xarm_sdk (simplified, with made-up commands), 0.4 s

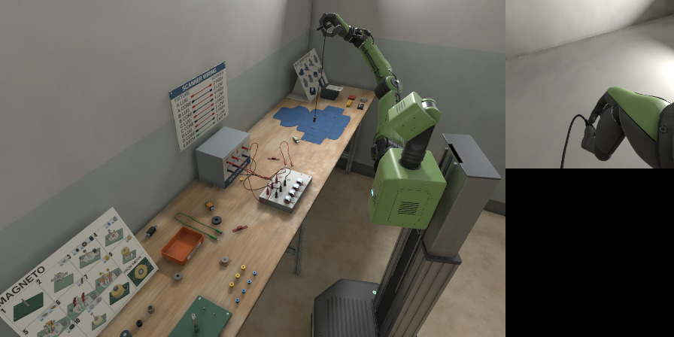R 360 -638 687, 88 44 -19, 35 -30 89, 2, tips 18 34 107, 18 57 108, 7 46 62, -10 44 56. Base. Camera 412 900 1059, 13 -78 -61, -99 -16 -1
arm.set_servo_cartesian([359.7, -637.8, 686.7, 102.4, -24.9, 111.3])
arm.set_gripper_position(16)
arm.move_thumb(18.0, 34.3, 106.6)
arm.move_index(18.4, 56.6, 108.3)
arm.move_middle(6.7, 45.5, 62.1)
arm.move_ring(-10.4, 43.8, 55.8)
base.move(0.0, 0.0, 0.0)

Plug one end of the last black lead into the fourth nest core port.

arm.set_servo_cartesian([360.3, -638.8, 729.5, 102.5, -24.7, 111.8])
arm.set_gripper_position(1)
arm.move_thumb(19.8, 44.3, 101.6)
arm.move_index(19.8, 48.5, 103.5)
arm.move_middle(6.7, 45.5, 62.0)
arm.move_ring(-10.4, 43.5, 55.0)
